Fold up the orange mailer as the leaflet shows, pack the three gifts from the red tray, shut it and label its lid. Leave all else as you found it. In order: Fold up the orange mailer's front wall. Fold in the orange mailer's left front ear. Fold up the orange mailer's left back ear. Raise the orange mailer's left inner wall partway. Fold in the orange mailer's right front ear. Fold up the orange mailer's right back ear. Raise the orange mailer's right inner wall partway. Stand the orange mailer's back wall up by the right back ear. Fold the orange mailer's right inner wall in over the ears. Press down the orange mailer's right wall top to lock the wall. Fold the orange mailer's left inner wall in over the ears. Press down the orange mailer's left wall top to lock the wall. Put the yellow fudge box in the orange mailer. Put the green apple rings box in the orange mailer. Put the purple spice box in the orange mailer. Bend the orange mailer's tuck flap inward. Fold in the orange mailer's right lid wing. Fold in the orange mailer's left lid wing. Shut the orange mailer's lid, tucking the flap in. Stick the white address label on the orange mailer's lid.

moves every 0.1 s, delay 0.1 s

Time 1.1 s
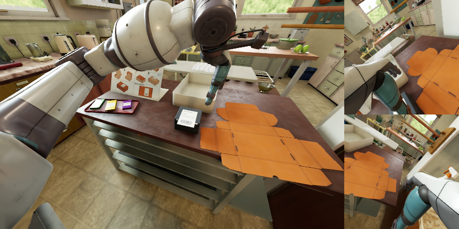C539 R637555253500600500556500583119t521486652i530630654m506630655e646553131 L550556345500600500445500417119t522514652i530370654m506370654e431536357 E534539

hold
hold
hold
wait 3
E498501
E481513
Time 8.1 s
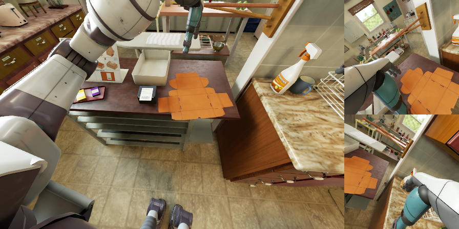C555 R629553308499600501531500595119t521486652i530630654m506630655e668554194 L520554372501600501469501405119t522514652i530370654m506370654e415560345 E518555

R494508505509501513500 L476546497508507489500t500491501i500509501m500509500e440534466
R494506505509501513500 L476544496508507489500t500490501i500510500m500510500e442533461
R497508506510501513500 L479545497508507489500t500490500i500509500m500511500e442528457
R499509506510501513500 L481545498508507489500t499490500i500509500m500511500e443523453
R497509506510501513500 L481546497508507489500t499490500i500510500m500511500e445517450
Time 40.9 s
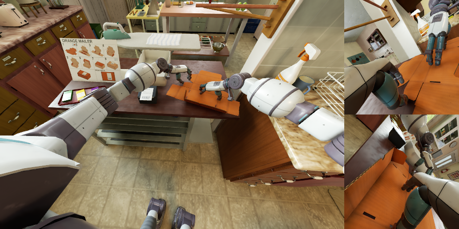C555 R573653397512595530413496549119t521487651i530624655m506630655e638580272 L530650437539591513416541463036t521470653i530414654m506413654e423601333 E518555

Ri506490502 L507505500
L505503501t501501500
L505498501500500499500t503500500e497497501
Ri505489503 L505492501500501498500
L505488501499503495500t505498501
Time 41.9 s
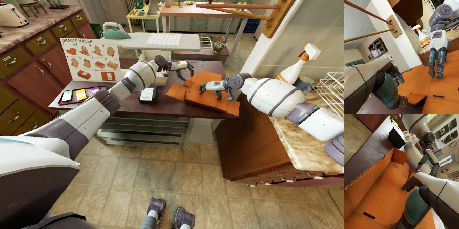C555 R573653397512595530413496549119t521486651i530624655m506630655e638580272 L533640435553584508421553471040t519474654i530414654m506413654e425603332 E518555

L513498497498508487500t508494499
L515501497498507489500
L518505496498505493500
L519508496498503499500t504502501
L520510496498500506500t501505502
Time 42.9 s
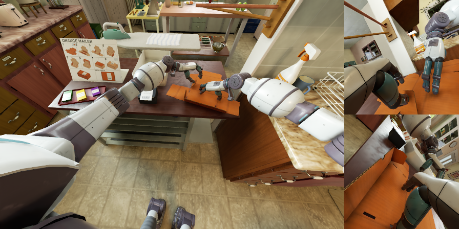C555 R573652396512595530413496549119t521487651i530624655m506630655e638580272 L550640428555583499419553474038t524472654i530414654m506413654e436603334 E518555

L520518495
L517520496t499499499
L511517498
L505511501
L498501505t500499500
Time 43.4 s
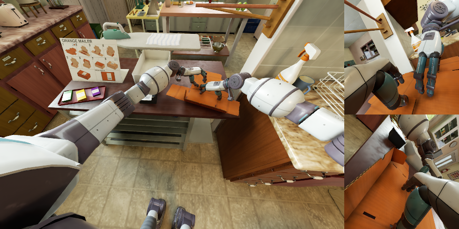C555 R573652396512595530413496549119t521487651i530624655m506630655e637580272 L557646425555584499419553474038t521472653i530414654m506413654e441606332 E518555

L491493508
L480487512e483490505
L471485515
L466485517
L468488515
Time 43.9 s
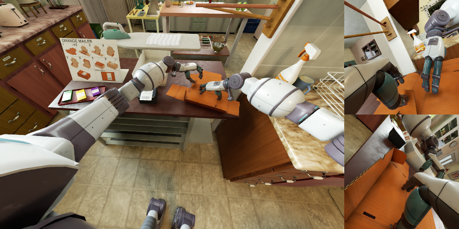C555 R573652396512595530413496549119t521487651i530624655m506630655e638580272 L547639429555584500419553474037t522471653i530414654m506413654e435603334 E518555

L480494511
hold
L502504503
hold
hold
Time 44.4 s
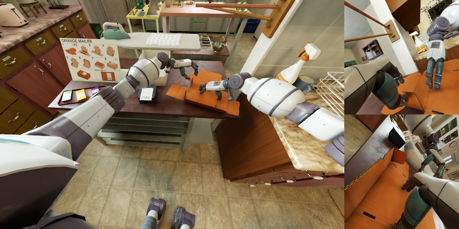C555 R573652396512595530413496549119t521487651i530624655m506630655e637580272 L540636431555584500419553474037t521471653i530414654m506413654e431601334 E518555

hold
L501505503
hold
L502505503
hold
hold
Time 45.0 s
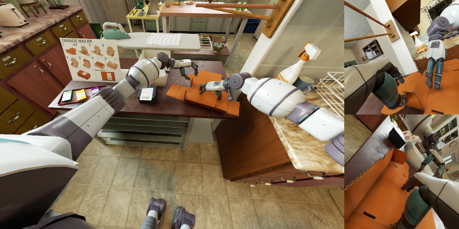C555 R573652396512595530413496549119t521487651i530624655m506630655e638580272 L540636431555584500419553474037t521471653i530414654m506413654e431601334 E518555

hold
L479502500501497503500
L458499496502494506500e447495489
Ri505491502 L447499494502493507500e439492486
R502525498 L449502492502494506500e445492485
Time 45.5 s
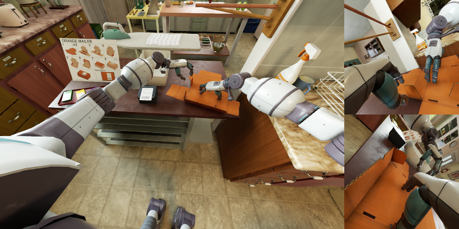C555 R573653396512595530413496549119t522487651i530624655m506630655e637580272 L528635430550587505418549471037t522471653i530414654m506413654e420601332 E518555

L452509489501495506500e449494482
R503525499 L455511489501495505500e454493481
L461518489501496504500
Ri505490502 L468523490500496503500
L481529493500498503500
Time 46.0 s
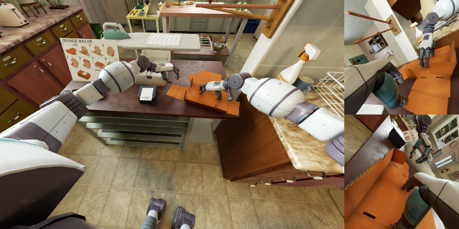C555 R573653397512595530413496549119t521487651i530624655m506630655e638580273 L503640423541591512417542464037t522471653i530414654m506413654e393597322 E518555

L491529498500499502500
Ri505489503 L498521501
hold
Ri505488503
hold
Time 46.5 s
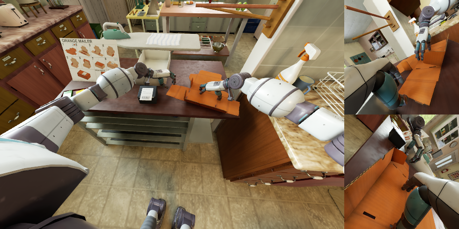C555 R573653396512595530413496549119t522487651i530624655m506630655e637580272 L499648421539591513417541463037t521471653i530414654m506413654e389600317 E518555

hold
L502508502
Ri505489502 L503512501
L504511501
Ri506490502 L505507501
L508507500
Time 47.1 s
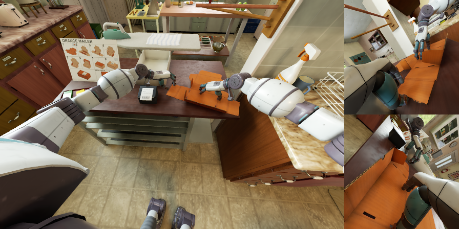C555 R573653397512595530413496549119t521487651i530624655m506630655e638580272 L499650420539591513417541463037t521470653i530414654m506413654e390601317 E518555

Ri506489503 L510506499
L509504500t501502500
Ri505488503 L505502501e499497502
L503500502
Ri505489502 L501499503t503500500
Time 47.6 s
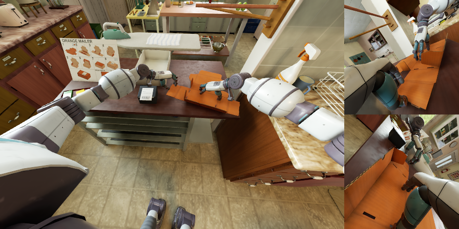C555 R573653396512595530413496549119t521487651i530624655m506630655e638580272 L502650419538591513416540463038t519472653i530414654m506413654e390600318 E518555

Ri506490502 L496500505t504500500
L492504506t504499501
L494509505t501499500
L499512503t499499500
L504509502
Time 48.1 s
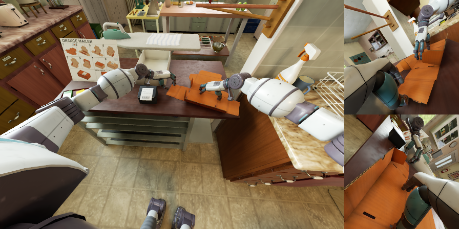C555 R573653397512595530413496549119t521487651i530624655m506630655e638580272 L499650420539591513417541463037t523471653i530414654m506413654e389600317 E518555

L507507501
Ri505489502 L509506501
L509506500
L508505500t500502501
Ri505488503 L506503501
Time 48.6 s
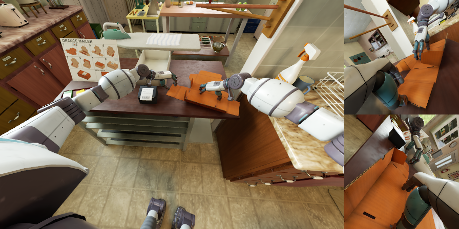C555 R573653397512595530413496549119t521487651i530624655m506630655e638580272 L502650419538591513416540463037t519471653i530414654m506413654e390600318 E518555

L505498501500501499500t503501501
L505493501500501498500t504500500
L505489501499503496500t505498500
L505488500499504493500
L505489500498505491500t506495499
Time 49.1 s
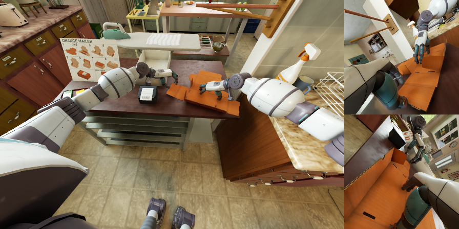C555 R573653396512595530413496549119t521487651i530624655m506630655e638580272 L503646418541590513417543465041t518475654i530414654m506413654e390600318 E518555

L506490499498506490500t507494499e507510498
L508491499498506489500t508493499
L509492499497506488500t509492499
L511493498497507487500t509492499
L512495498498507488500t508492500
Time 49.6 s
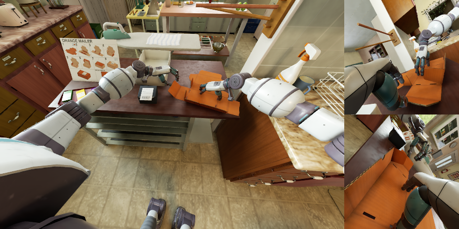C555 R573652396512595530413496549119t521486651i530624655m506630655e638580272 L505637417559580505423558474039t520472653i530414654m506413654e394606316 E518555

L514498497498506491500
L516500496499504494500
L517501496500503496500t503501501
L517502496500503497500t502503501
L517504497499503499500t501504501
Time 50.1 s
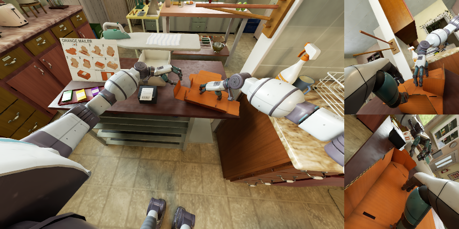C555 R573652396512595530413496549119t521486651i530624655m506630655e638580272 L511633414569573499429567480031t525465653i530414654m506413654e401611316 E518555

L516506498499503501500t500505500e506498505
L512510498501504504500t499505500
L507515498502506508500t498505500
Ri505489502 L503516500504508511500
L498515502506509512500t498502500
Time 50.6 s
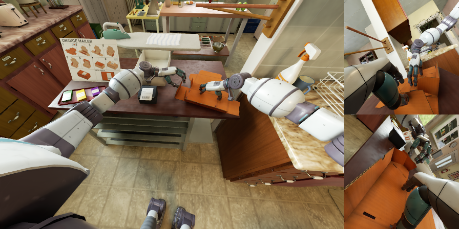C555 R573652396512595530413496549119t521486651i530624655m506630655e638580272 L517636410565576495424564487037t524470653i530414654m506413654e405610319 E518555

L495515504507509513500t499502501
L494513504508509513500t499501501
Ri505488503 L497509504505506508500
hold
Lt500498500
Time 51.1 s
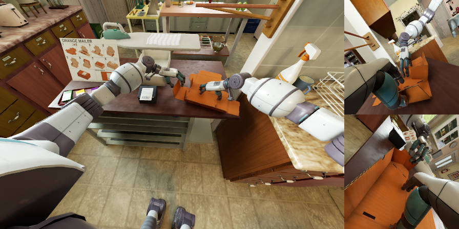C555 R573652396512595530413496549119t521486651i530624655m506630655e638580272 L514642411547588497412547506040t521474654i530414654m506413654e406603325 E518555

hold
Lt500497499
hold
Ri505489502 Lt500497499
L501504503500502501500t500499500i500503500m500503500
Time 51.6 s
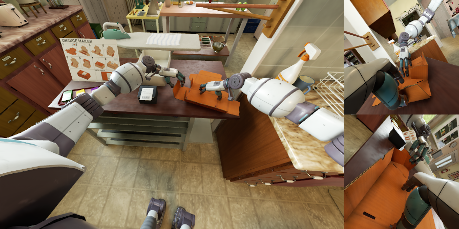C555 R573652396512595530413496549119t521486651i530624655m506630655e638580272 L514642411547588497412547506038t521472653i530414654m506413654e407603325 E518555

L499504502501504502500i500504500m500505500
L499505503501505502500i500504500m500505500
L498505503501506502500i500504500m500505500
Ri505488503 L498505503501506502500i500504500m500505500
L498505502502506502500i500504500m500505500
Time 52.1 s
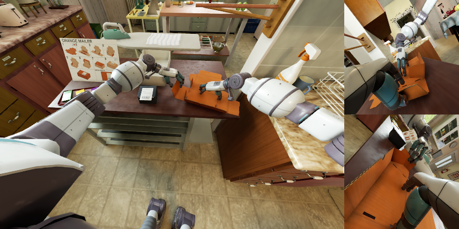C555 R573652396512595530413496549119t521486651i530624655m506630655e638580272 L512642411544590495412544515032t521472653i530419654m506420654e409602327 E518555

L498505502502506503500i500504500m500505500
L498505503501506503500i500504500m500505500
L498505503501506503500i500504500m500505500
Ri505489502 L498506502501505502500i500504500m500505500e504493506
L499504503501505502500i500505500m500505500
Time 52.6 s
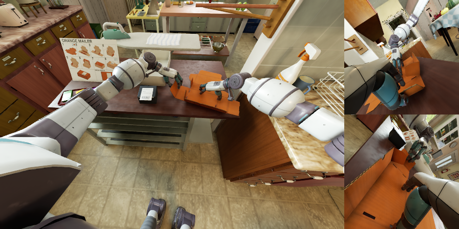C555 R573652396512595530413496549119t521486651i530624655m506630655e637580272 L510644410540592494412540526025t521472653i530425654m506428655e412599330 E518555

L499504503501504502500i500505500m500505500
L500505502500503502500i500505500m500505500
Li500505500m500504500
Ri505488503 L501503504500500500500i500505500
Lt500492499i500502499m500501499
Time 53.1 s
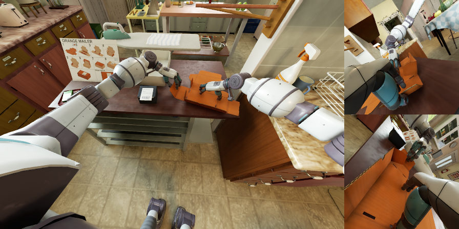C555 R573653397512595530413496549119t522486651i530624655m506630655e637580272 L509644410537593493413537532017t521471653i530433655m506435655e413597332 E518555

Lt501487498i500504498m500503498
Lt501484497i500506497m500504498
Ri505489502 L502503503
L503502502t501492498
Lm500503500
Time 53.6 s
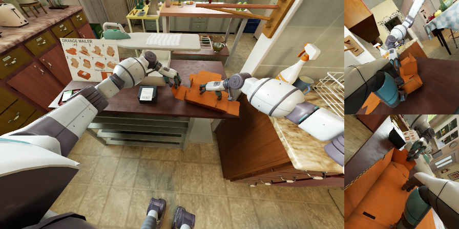C555 R573653397512595530413496549119t522486651i530624655m506630655e637580272 L509644410538592494413538531000t522459652i530439652m506438653e413597332 E518555

Li500503499m500503499
Li500504499m500504499
Lt501493499
hold
L503496502t501492498i500504499m501504498
L507482501t501491498m501505498
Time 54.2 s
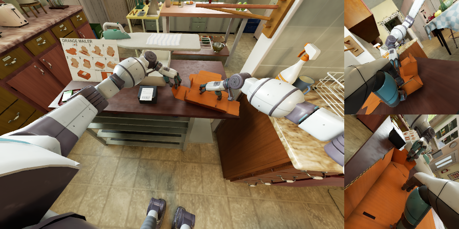C555 R573653397512595530413496549119t521486651i530624655m506630655e637580272 L509644410538592494413538532000t522459652i530440653m506439654e413597332 E518555

L512473499i499505499
L516472497
L520475496
L524479494t501490497i500506498e502493505
L526483493
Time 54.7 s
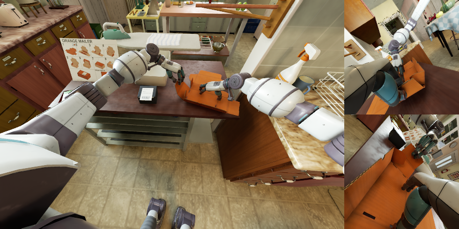C555 R573653397512595530413496549119t521486651i530624655m506630655e637580272 L516631407537593494413537532000t522459653i529440654m506439655e412594333 E518555

L527487493
L521492496
L507497501
L491503507
L478507512
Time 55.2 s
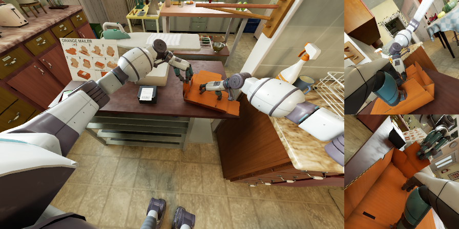C555 R573652396512595530413496549119t522486651i530624655m506630655e637580272 L526625403537593494413537532000t522459653i530440654m506439655e415593334 E518555

L472512515
L471517515e491500497
Ri504488503 L473520514e492500497
L475524513e495502497
L478527512e498504497
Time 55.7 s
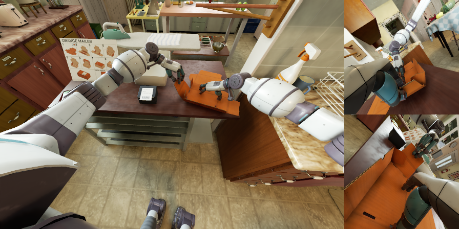C555 R573652396512595530413496549119t522487651i530624655m506630655e637580272 L513631408538592494413538531000t522459653i530440654m506439655e411594333 E518555

L481530511e500505498
L487524508e501503499
Ri504489502 L494512506e499500500
L498503504
hold
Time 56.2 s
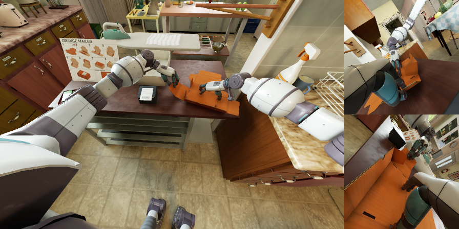C555 R573653396512595530413496549119t522487651i530624655m506630655e637580272 L506641411539592493413539532001t522459653i530439654m506438655e412596332 E518555

hold
hold
hold
Ri505488503 Li499508497m500507497
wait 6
Ri505489502
hold
hold
hold
Ri505488503
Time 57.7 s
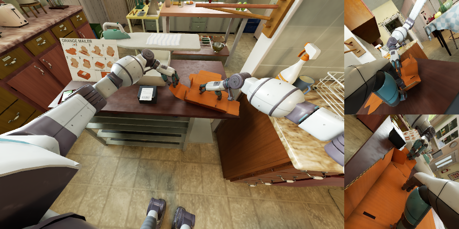C555 R573652396512595530413496549119t521487651i530624655m506630655e637580272 L506641411539592493413539532001t522460653i529439654m506438655e411596332 E518555

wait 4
Lt500490498m501508496
hold
hold
hold
L500501503500500500500
hold
hold
Ri505489502 L499503504
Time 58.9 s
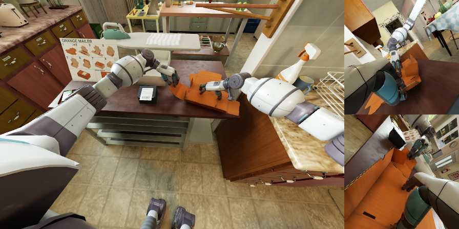C555 R573652396512595530413496549119t521487651i530624655m506630655e637580272 L506640411540592493414539532000t522460653i529439654m506439655e411596332 E518555

hold
R503521499t501513504i502494501m500497500 L500506504t500494499i500504499m500504498
R503511499t500516503i501494500m500493500 Lt500499500i500501500m500501500
R503500499t500519502i501491500m500491500 Lt500501500i500499500m500499500
R503487500499500501500i501487501m500490500
R504476498497502502500t501511500i500487500m500490500 L500502500t500500499i500499500m500499499
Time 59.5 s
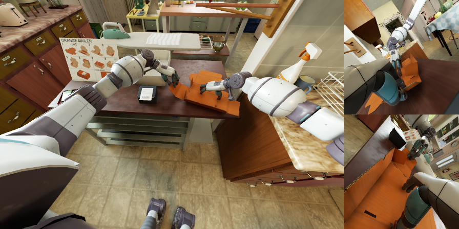C555 R573651395513595528413497548104t520498653i529622654m506624654e638579271 L506641411539592493414539532003t522461654i529438655m506438656e411596330 E518555

R507470493495504504500t500509500i500489500m500489500e508483497 Lt500500499i500498500m500498500
R509473489492507507500t500510500i500490500m500489500 L498502498t500504500i500494500m500495500
R513479488490509509500t500511500i500490500m500489500 L497503500499500501500t500507500i500487499m500489500
R515484487488511509500t500510500i500490500m500489500 L496501502499499502500t500509500i500483500m500485499
R516484486487511510500t500509500i500489500m500489500 L495494503t500509500i500484501m500484500
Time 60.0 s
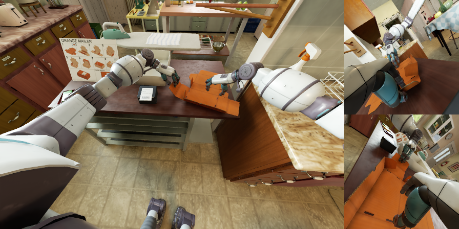C555 R577638391505598517418495558068t521516653i530602655m506606654e643573268 L505641411538592493413538532013t522465653i529432654m506432655e411596331 E518555

R516484485488512510500t500508500i500489500m500489500 L492486503t500510500i500487501m500486500
R514488483489513510500t500507500i500495500m500490500 L490478503t500510500i500489500m500488500
R513491481491514509500t500501500i500495500m500495500e514494482 L495473502t500511500i500490500m500489500
R512497479493515509500t500502500m500495500e516495477 L505473500t500511500i500489500m500490500
R513500478494516508500t501503499i500496499m500498499 L519479496501500501500t500511500i500489500m500490500
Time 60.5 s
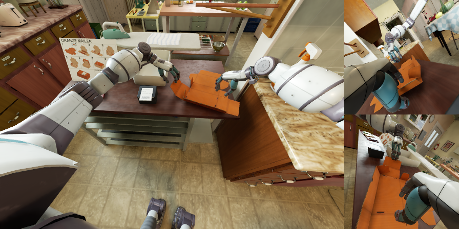C555 R584630382490600498433495574043t521527653i530590655m506591655e649569261 L502633413537593494413537531047t522479653i529411655m506411654e408592332 E518555

R512501477495516508500t502519496i500488497m500493498 L533487491502499503500t500511500i500489500m500489500e507495505
R511502477495517508500t500501500i500501500m500499500 L544497485503498505500e510498505
R511502477495517508500t500504500i500498500m500498500 L549502482505497507500t500503500e511500505
R511503476496517508500t499492502i500506502m500502501 L551507479506497508500e514501505
R510502476496517508500i500503501 L551509479506497509500t500498500e517499506
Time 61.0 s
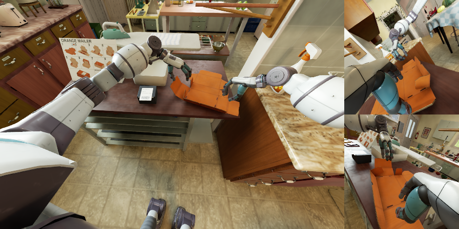C555 R590629369473596493463496593030t522534652i530584654m506586654e657567245 L520625408530595499409529530079t521494653i529396655m506395654e412590334 E518555

R509502477496517507500 L549513480507497509500t500497500e520498507
R507506478496517507500 L545520482507498510500t500497500
R503510481497517507500 L536528485507499509500t500497500
R498516484498517506500 L527535490506500507500
R494520488499518505500 L516539494504500505500
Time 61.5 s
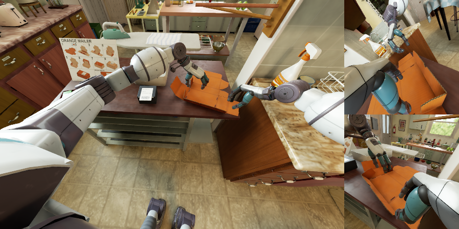C555 R593631357459591498495500600037t521530653i530586655m506587654e663566229 L544634399512599512404508528076t522491653i529395655m506395654e423589338 E518555

R490524490500518505500 L507536498
R488522492500516504500e498514491 L501530499
R490518494500512503500 L499523499500501500500
R493511497501508502500 L500515500
R497507498501505501500
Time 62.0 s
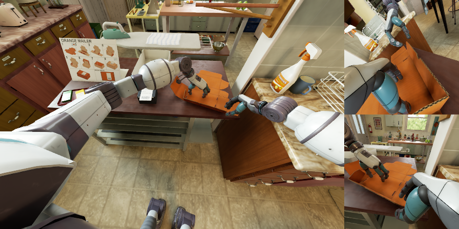C555 R589641352453587511525502597037t521530653i530586655m506587654e663572222 L548652397507599515404503529075t522490653i529395655m506395654e429596336 E518555

R499504500500502501500
R500503501 Lt500498500
hold
Lt501497500i501499500
hold
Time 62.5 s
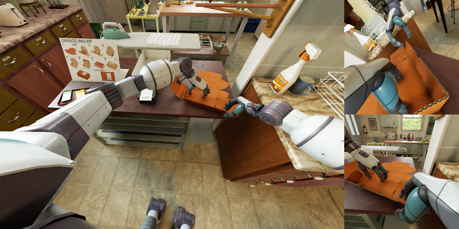C555 R588643352452587513529501596037t521530653i530586655m506587654e662575222 L548652397507599516404502529076t521491653i529395655m506395654e430596336 E518555

hold
Lt501497501
Li500499500
Lt501496501
R501501501 Lt501496500
hold
Lt500497500i500502500m500501500
R500501501 Lt500494500i500504500m500502500
L500507500t500492500i500505500
L500509500t500494500i500504500
L500512500t500495500i500502500
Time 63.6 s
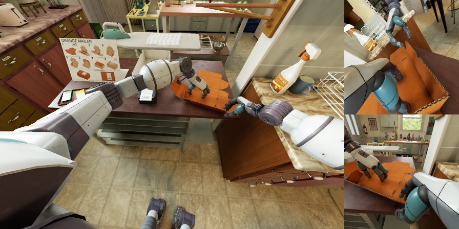C555 R588643352452587513529501596037t521530653i530586655m506587654e662575222 L548652397506599516404502529074t521490653i530396655m506396655e430596337 E518555

L500515500t501496500i500501500m500499500
L500517501t501496500
L499519501t501497500i500499500
L499520501
hold
hold
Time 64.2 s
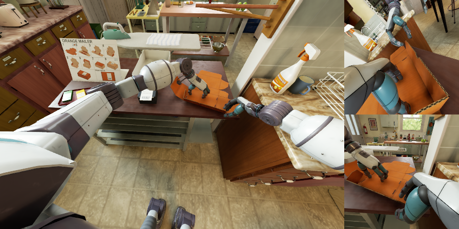C555 R588643353452587513529501596037t521530653i530586655m506587654e663575223 L549652398507598516404502529075t520491653i529397654m506396654e431596337 E518555

R496513515504501499500
R492523527508501498500 L499521501m500499500
R496518530507501498500 Lt501497501
R505504529 L499521502
R508495527502500499500e497497517
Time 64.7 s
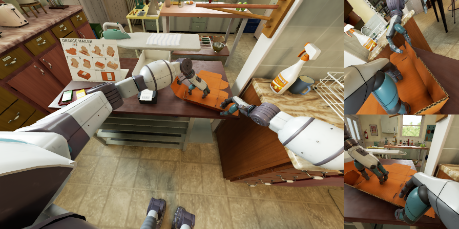C555 R587649362454586521530493595037t521530653i530586655m506587654e659582227 L549652398507598516404502529075t520492653i529397654m506395654e430596337 E518555

R507492528e498494519
R502493530e495498522
R496496531e492502523
R490500529e489505524
R485503526t501504499e488507523
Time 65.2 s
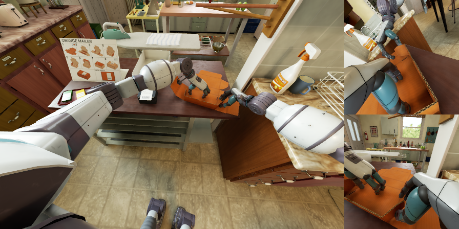C555 R587645376454586522530491595040t521527654i530586655m506587654e656581238 L549652398506598516404501529075t520492653i529398654m506395654e430596337 E518555

R480506521
R476509515
R475510508500501500500t501502500
R476510502
R479509497
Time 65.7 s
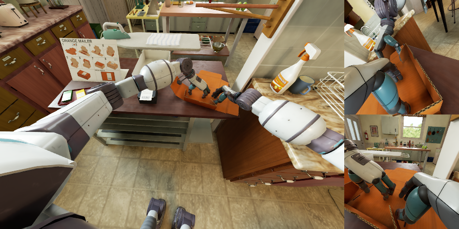C555 R575648382455586522530491595035t521531653i530586655m506587654e650587248 L549652398506599516404501529075t520492653i529398654m506395654e431596337 E518555

R483509495t501499501e496507500
R490505497t501498501
hold
R510499504t500498500
R521494507t500498500
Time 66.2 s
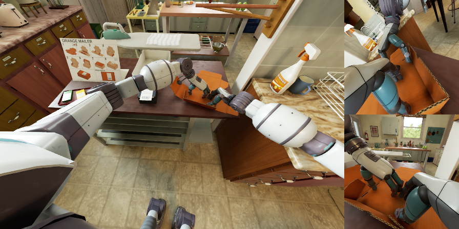C555 R569650380455586523530491595036t522531653i530586655m506587654e648591248 L549652398506598516404501529075t520492653i529397654m506395654e431596337 E518555

R530491504t500498500
R535492497t500498500
R535495487t500499500
R530498480e517484474
R518501486
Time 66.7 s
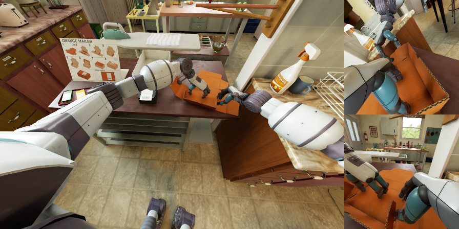C555 R585645376455586523530491595038t522529653i530586655m506587654e654584241 L549652398506599516404501529075t520492653i529397654m506395654e431596337 E518555

hold
hold
R501503504 L498522502
hold
hold
